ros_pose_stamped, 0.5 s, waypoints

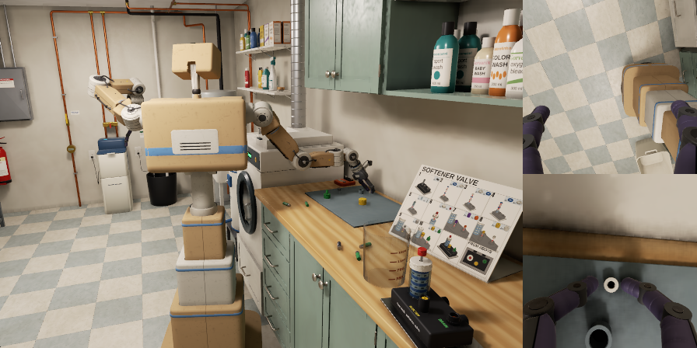R 214 -834 24, 18 -52 -84, -95 -32 0, 23, tips 0 -20 146, 0 20 146. L 365 367 276, 0 0 -100, 0 -100 0, 126, tips 0 75 146, 0 -74 147. Base. Camera -1711 -242 642, 97 -2 -26, -2 -100 -2
right_pose: {position: {x: 0.2144, y: -0.8339, z: 0.0239}, orientation: {x: 0.777, y: -0.561, z: 0.232, w: 0.166}}
right_gripper: {position: 0.0234}
right_thumb: {thumb_x: 0.0000, thumb_y: -0.0204, thumb_z: 0.1460}
right_index: {index_x: 0.0000, index_y: 0.0196, index_z: 0.1465}
left_pose: {position: {x: 0.3653, y: 0.3673, z: 0.2756}, orientation: {x: -1.000, y: 0.000, z: 0.001, w: 0.000}}
left_gripper: {position: 0.1261}
left_thumb: {thumb_x: 0.0000, thumb_y: 0.0746, thumb_z: 0.1460}
left_index: {index_x: 0.0000, index_y: -0.0740, index_z: 0.1466}
base: {forward: 0.0000, left: 0.0000, turn_left: 0.000}

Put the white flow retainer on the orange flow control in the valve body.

right_pose: {position: {x: 0.2143, y: -0.8341, z: 0.0236}, orientation: {x: 0.777, y: -0.561, z: 0.232, w: 0.166}}
right_gripper: {position: 0.0122}
right_thumb: {thumb_x: 0.0000, thumb_y: -0.0136, thumb_z: 0.1462}
right_index: {index_x: 0.0000, index_y: 0.0134, index_z: 0.1465}
left_pose: {position: {x: 0.3655, y: 0.3674, z: 0.2754}, orientation: {x: -1.000, y: 0.000, z: 0.000, w: 0.000}}
base: {forward: 0.0003, left: 0.0003, turn_left: 0.001}
